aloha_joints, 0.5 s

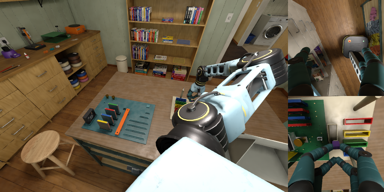R joints 57 118 -102 77 -62 55 111, 127 -707 110, 1 0 -100, 95 31 1, 10, tips 19 -12 129, 19 14 131, -19 5 131, -19 -4 131. L joints 99 104 -96 139 -90 93 -55, 299 357 231, 0 0 -100, 0 -100 0, 112, tips 19 66 131, 19 -66 131, -19 -66 131, -19 66 131. Torso joints 755. Base. Head -55 44. Camera 98 -68 660, 41 -59 -70, -82 -57 0
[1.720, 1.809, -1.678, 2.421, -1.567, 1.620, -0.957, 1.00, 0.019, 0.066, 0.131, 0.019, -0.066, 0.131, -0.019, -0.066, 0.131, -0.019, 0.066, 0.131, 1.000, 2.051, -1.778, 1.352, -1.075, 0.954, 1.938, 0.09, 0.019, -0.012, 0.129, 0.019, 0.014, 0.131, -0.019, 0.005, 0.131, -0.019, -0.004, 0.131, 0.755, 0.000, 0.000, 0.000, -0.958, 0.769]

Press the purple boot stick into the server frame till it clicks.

[1.720, 1.810, -1.679, 2.422, -1.569, 1.619, -0.958, 1.00, 0.019, 0.066, 0.131, 0.019, -0.066, 0.131, -0.019, -0.066, 0.131, -0.019, 0.066, 0.131, 1.104, 2.030, -1.984, 1.198, -0.970, 0.914, 1.719, 0.00, 0.019, 0.019, 0.108, 0.019, -0.035, 0.082, -0.019, -0.041, 0.080, -0.019, 0.041, 0.080, 0.756, 0.000, 0.000, 0.000, -0.958, 0.769]
